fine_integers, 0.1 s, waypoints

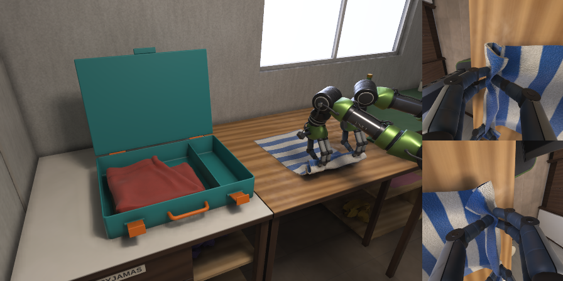R 609 126 72, -35 11 -93, -89 28 37, 0, tips 0 -6 143, 12 9 145, -12 9 145. L 662 287 71, -36 11 -93, 88 -28 -37, 1, tips 0 6 141, 12 -12 146, -12 -12 146. Base. Camera 252 1156 620, 68 -58 -46, -65 -76 -1
60869,12637,7228,17086,-23239,-4464,0,0,-620,14260,1152,890,14533,-1151,902,14538,66157,28698,7107,-22744,-16641,3289,62,0,581,14097,1152,-1228,14608,-1152,-1156,14617,0,0,0

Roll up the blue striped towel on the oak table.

59265,13122,6447,16511,-22456,-5772,0,0,1117,13311,1151,-555,13851,-1151,-551,13890,64646,29182,6414,-21844,-15977,4213,0,0,-850,13412,1151,488,13828,-1152,320,13901,15,-6,-1
